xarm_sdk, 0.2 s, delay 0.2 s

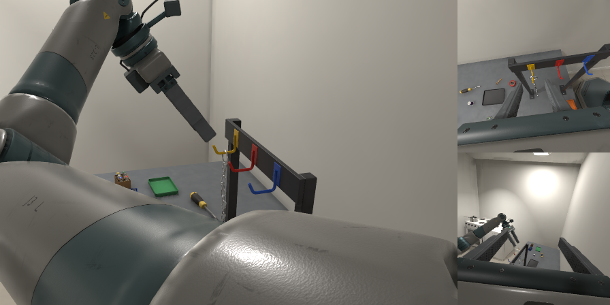R 474 124 1634, 57 82 -7, 82 -57 0, 128. L 648 584 1332, 39 -47 -79, -77 -64 0, 56. Camera 18 326 1551, 89 29 -36, 32 -95 4
right.set_servo_cartesian([474.4, 123.6, 1634.4, -179.1, -85.8, 54.3])
right.set_gripper_position(850)
left.set_servo_cartesian([647.9, 583.7, 1332.3, 179.8, -37.8, -50.5])
left.set_gripper_position(371)

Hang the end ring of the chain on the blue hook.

right.set_servo_cartesian([474.3, 123.6, 1634.4, -179.3, -85.9, 54.5])
left.set_servo_cartesian([668.9, 560.3, 1293.1, 180.2, -37.7, -50.8])
left.set_gripper_position(351)
